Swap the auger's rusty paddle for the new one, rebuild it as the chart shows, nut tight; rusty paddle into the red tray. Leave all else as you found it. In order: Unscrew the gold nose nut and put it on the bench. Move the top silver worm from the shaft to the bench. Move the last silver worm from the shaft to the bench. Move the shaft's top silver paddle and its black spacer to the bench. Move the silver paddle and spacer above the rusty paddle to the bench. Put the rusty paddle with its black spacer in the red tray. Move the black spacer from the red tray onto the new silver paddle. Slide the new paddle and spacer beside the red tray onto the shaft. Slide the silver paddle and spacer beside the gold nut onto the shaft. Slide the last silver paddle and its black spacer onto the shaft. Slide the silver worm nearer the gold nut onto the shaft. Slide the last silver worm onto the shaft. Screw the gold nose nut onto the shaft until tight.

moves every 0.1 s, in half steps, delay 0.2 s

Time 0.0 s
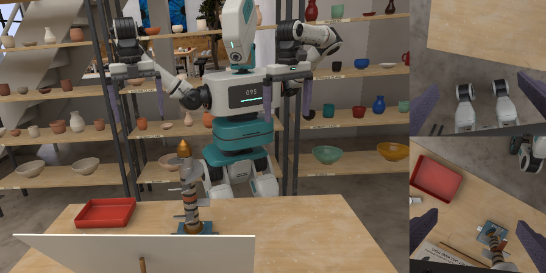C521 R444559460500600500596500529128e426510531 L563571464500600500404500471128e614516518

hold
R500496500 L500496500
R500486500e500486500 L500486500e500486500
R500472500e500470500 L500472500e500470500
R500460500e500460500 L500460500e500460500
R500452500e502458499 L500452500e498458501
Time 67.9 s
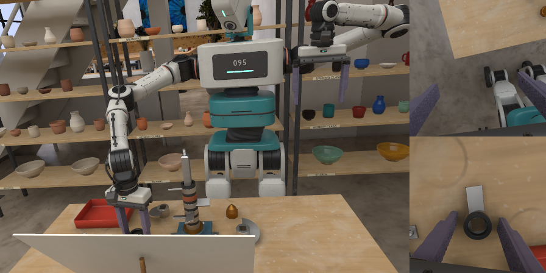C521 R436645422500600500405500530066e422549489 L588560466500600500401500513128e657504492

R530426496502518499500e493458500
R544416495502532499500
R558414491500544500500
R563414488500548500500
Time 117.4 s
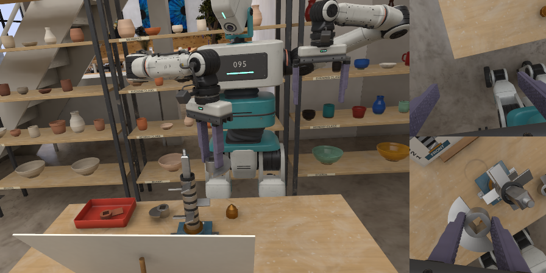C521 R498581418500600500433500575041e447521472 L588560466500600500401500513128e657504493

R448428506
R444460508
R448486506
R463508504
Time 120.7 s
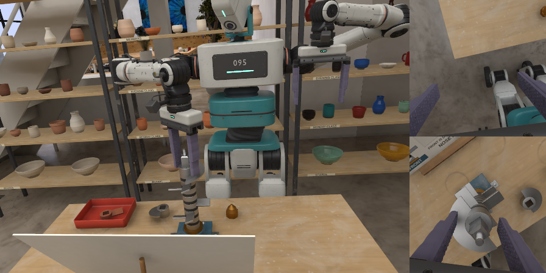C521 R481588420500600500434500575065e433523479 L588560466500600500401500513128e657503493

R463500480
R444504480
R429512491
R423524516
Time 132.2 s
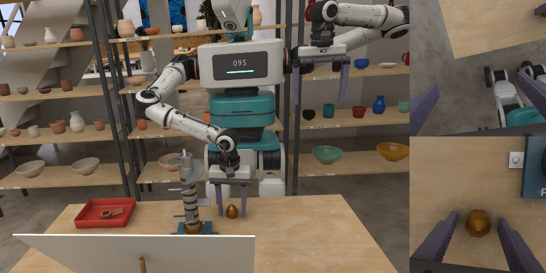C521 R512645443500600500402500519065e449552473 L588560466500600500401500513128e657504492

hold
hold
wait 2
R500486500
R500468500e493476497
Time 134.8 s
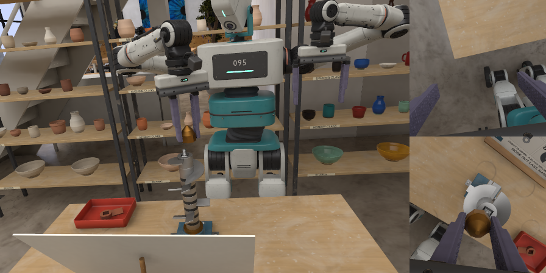C521 R482567422501600501408501461038e436515479 L588560466500600500401500513128e657504492

R496514498
hold
hold
hold
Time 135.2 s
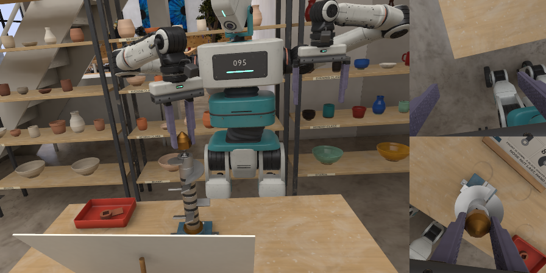C521 R481570421500600500409500458038e435517479 L588560466500600500401500513128e657504492

hold
R502500499
R502502499
R502506499
R500510500e498498501
R501512502
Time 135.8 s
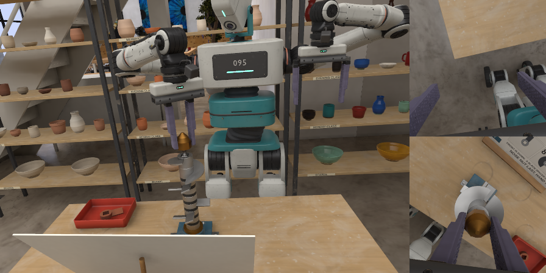C521 R481570420500600500409500458038e435517479 L588560466500600500401500513128e657504492

R500510500
R500510500
R500508500
hold
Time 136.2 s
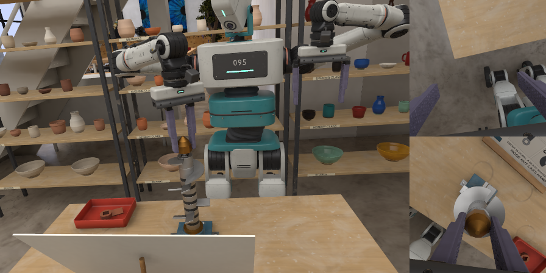C521 R481573421500600500409500458038e435518479 L588560466500600500401500513128e657504492

hold
R500500500500526500500
R500500500500558500500
R500500500500586500500e499492503
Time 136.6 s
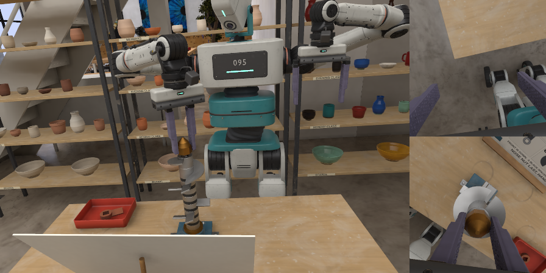C521 R481574421500600500408500461038e435518479 L588560466500600500401500513128e657504492

R500500500500606500500
R502500499500614500500
R503500501500616500500e501492502
R503500501500616500500
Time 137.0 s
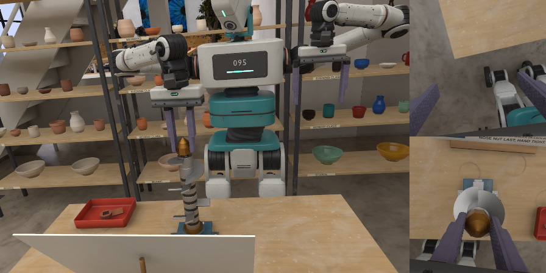C521 R481574421500600500404500529038e435517479 L588560466500600500401500513128e657504492

R503500501500616500500
R503500501500616500500e499492503
R503500498500616500500
R503500498500616500500e503490501
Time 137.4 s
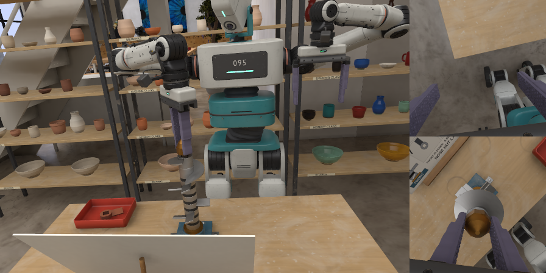C521 R480574421500600500472500596038e435515479 L588560466500600500401500513128e657504492

R503500498500616500500
R503500498500616500500e504490500
R503500498500616500500
R502500496500618500500e504486502
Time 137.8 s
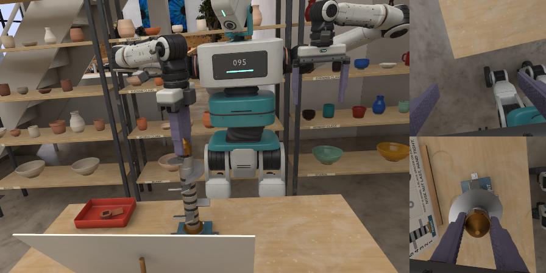C521 R481574421500600500556500583038e435513480 L588560466500600500401500513128e657504492

R502500496500618500500
R502500496500616500500
R502500496500616500500e504488502
R502500496500616500500
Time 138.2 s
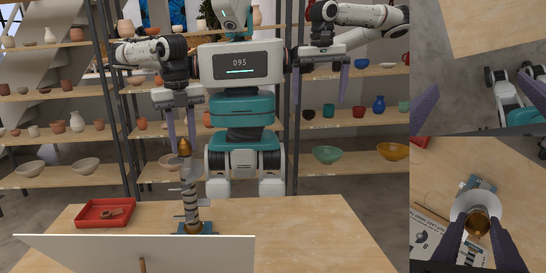C521 R481574421500600500600500508038e435511480 L588560466500600500401500513128e657504492

R501500495500616500500
R500500496500616500500e504488502
R500500496500618500500
R500500496500618500500
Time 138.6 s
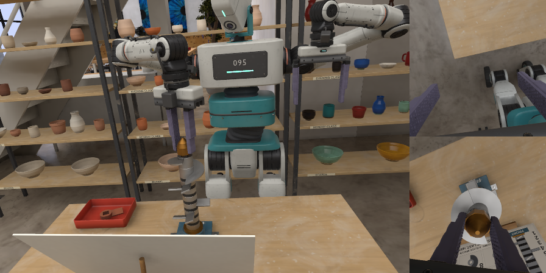C521 R481574421500600500577500436038e436510480 L588560466500600500401500513128e657504492

R500500496500616500500e505486501
R501500497500616500500
R499500498500614500500e505484504
R499500498500594500500
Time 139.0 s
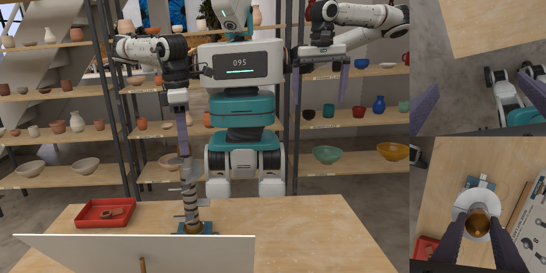C521 R481574421500600500499500400038e436507481 L588560466500600500401500513128e657504492

R499502498500570500513
R499502498500538500500
R500502500500512500500
hold
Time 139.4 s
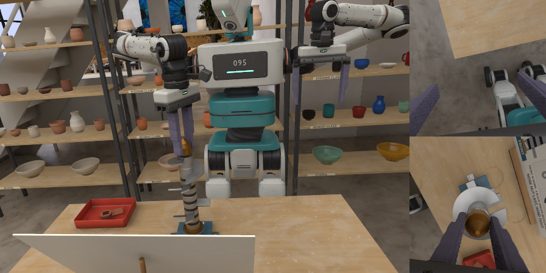C521 R481574421500600500439500421038e437504482 L588560466500600500401500513128e657504492

hold
hold
hold
hold
R499500498500460500500
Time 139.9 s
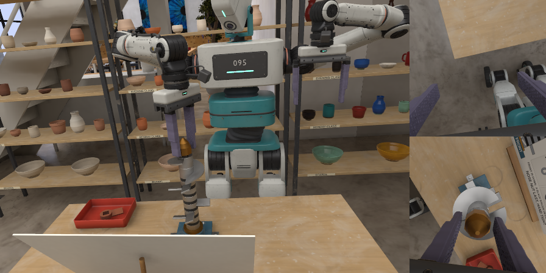C521 R481574421500600500439500421051e437504482 L588560466500600500401500513128e657504492

R499500498500418500500e499506498
R500500500500398500500
R500498500500390500500
R500500500500384500500e498510497
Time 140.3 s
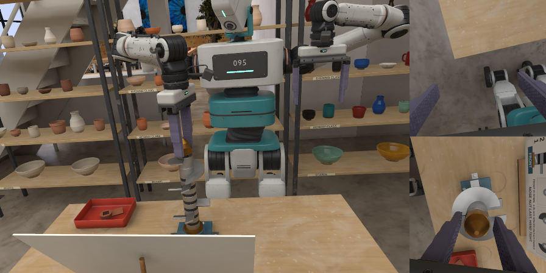C521 R481574420500600500474500403051e437505481 L588560466500600500401500513128e657504492

R500502500500384500500
R500500500500384500500
R498500501500384500500
R500500500500384500500e499508498
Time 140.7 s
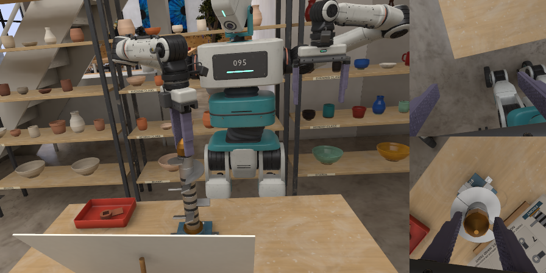C521 R481574421500600500566500425051e436509481 L588560466500600500401500513128e657504492

R500500500499384503500
R502500499498384501500
R500502500500384500500e497506499
R498500501500384500500
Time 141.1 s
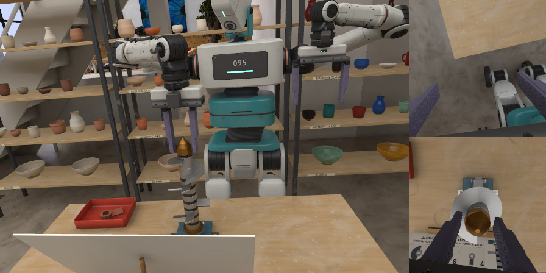C521 R481574421500600500600500504051e435512480 L588560466500600500401500513128e657504492

R501500502500384500500
R500500500501384502500
R501500497500384500500e502506496
R502500499500384500500
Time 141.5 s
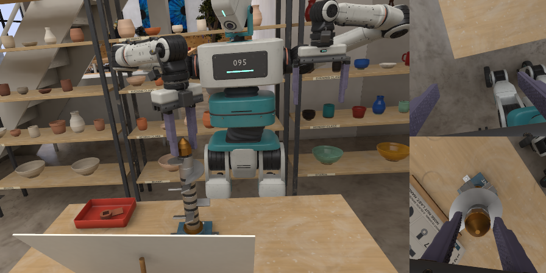C521 R481574421500600500560500580051e435514480 L588560466500600500401500513128e657504492

R500500500498384501500
R498500501498382501500e499508498
R500500500500384500500
R500500500500394500500e500502500
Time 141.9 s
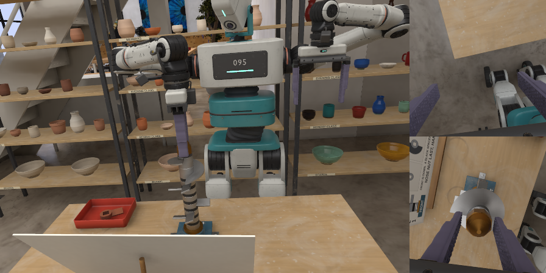C521 R481574421500600500476500597051e435516479 L588560466500600500401500513128e657504492

R500500500500408500478
R500500500500444500500
hold
R500500500500498500500
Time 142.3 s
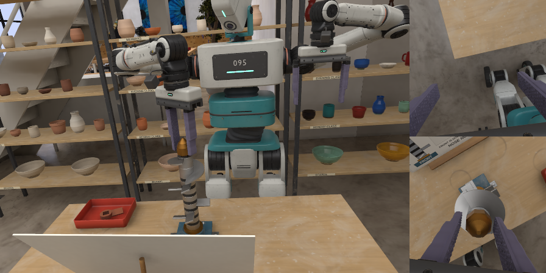C521 R481574421500600500422500562051e435517479 L588560466500600500401500513128e657504492

hold
hold
R502498499499506498500
R502498499500540500500
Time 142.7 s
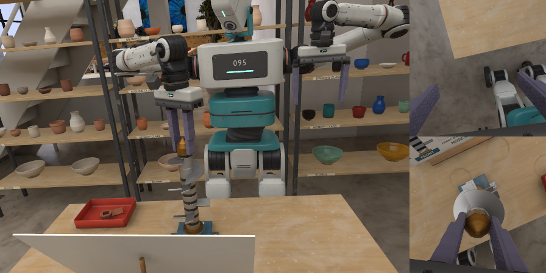C521 R481574421500600501421500562038e435517479 L588560466500600500401500513128e657504492

R502500499498578501500
R502500499498602501500e499490503
R503500498500612500500
R503500498500616500500e500488504
